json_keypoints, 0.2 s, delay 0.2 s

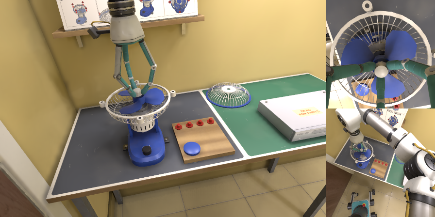R 619 -141 194, 0 -1 -100, 36 -93 0, 19, tips 0 -15 199, 15 8 199, -13 7 199. Base. Camera 182 63 454, 69 -45 -57, -59 -80 -8
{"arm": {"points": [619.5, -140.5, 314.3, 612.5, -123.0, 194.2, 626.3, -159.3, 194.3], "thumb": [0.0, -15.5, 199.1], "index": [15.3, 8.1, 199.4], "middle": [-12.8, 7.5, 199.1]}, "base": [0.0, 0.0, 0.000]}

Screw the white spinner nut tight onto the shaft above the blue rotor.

{"arm": {"points": [621.2, -140.2, 314.8, 628.3, -132.2, 194.7, 613.2, -150.5, 194.9], "thumb": [0.0, 3.6, 192.0], "index": [-10.7, -6.9, 188.4], "middle": [11.3, -3.5, 189.1]}}
